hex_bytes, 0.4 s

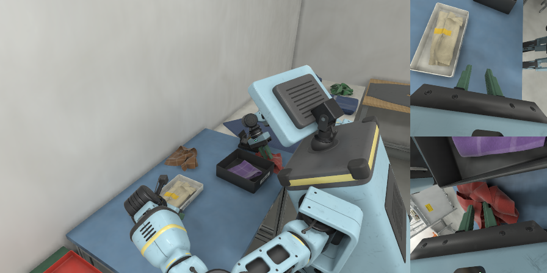R 313 784 1139, 46 79 -42, -59 62 52, 21. L -101 681 659, 35 76 54, 84 0 -54, 32. Base. Camera 821, 0 50 86, 100 1 0

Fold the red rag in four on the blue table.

7FC7EF7FF800800800D86800800800800800800B67800800800
